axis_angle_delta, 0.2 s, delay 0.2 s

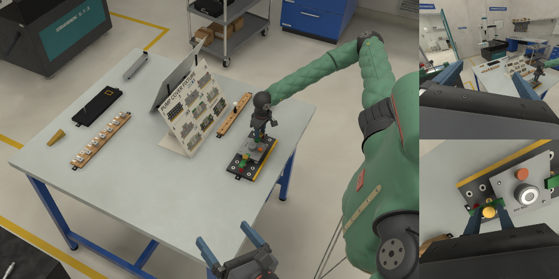R 471 -594 82, 0 0 -100, 52 86 0, 36. L 526 304 693, 65 -76 -7, -74 -61 -30, 110. Base. Camera 468 743 1491, 12 -66 -74, -99 -15 -3

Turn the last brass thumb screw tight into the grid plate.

right position: 0.0 0.0 0.0; rotation: 0.01 0.00 1.00 15.1
left position: 0.0 0.0 0.0; rotation: -0.96 0.26 0.10 0.1
base: 0.0 0.0 0.0
